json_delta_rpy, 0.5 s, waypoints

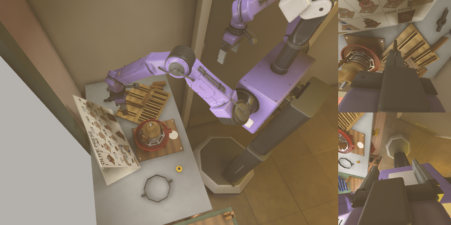R 260 40 432, 0 0 -100, 0 -100 0, 94. L 534 468 168, -3 0 -100, 81 -58 -2, 8. Base. Camera -37 732 1085, 35 -38 -86, -71 -70 2

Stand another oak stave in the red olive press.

{"right": {"position": {"x": -0.2, "y": 0.0, "z": 0.1}}, "left": {"position": {"x": -62.5, "y": 33.8, "z": 17.3}, "rotation": {"roll": 0.4, "pitch": -0.4, "yaw": 36.9}, "grip": 0.00}}
